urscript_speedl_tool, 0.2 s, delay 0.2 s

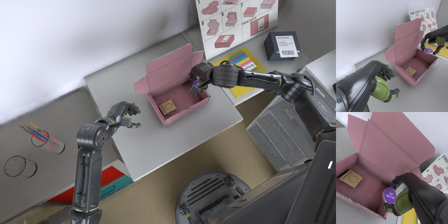R 102 795 445, 1 100 -1, -49 1 87, 43, tips 15 16 124, 24 74 125, 6 74 126, -10 42 56, -22 42 51. L -129 762 292, 49 87 6, 15 -1 -99, 35, tips 15 -22 125, 21 -71 125, 4 -72 125, -13 -72 122, -28 -74 109. Base. Camera 903, -2 92 38, 100 2 0

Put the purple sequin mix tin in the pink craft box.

speedl(in_tool([0.235, 0.026, 0.027, 0.00, 0.00, 0.00]), a=5) # right
rq_move(180) # right
set_thumb([0.000, 0.000, 0.000]) # right
set_index([0.000, 0.000, 0.000]) # right
set_middle([0.000, 0.000, 0.000]) # right
set_ring([0.000, 0.000, 0.000]) # right
set_little([0.000, 0.000, 0.000]) # right
speedl(in_tool([-0.002, 0.001, -0.001, 0.00, 0.00, 0.00]), a=5) # left
rq_move(162) # left
set_thumb([0.000, 0.000, 0.000]) # left
set_index([0.000, 0.000, 0.000]) # left
set_middle([0.000, 0.000, 0.000]) # left
set_ring([0.000, 0.000, 0.000]) # left
set_little([0.000, 0.000, 0.000]) # left
set_base([0.000, 0.000, 0.00])
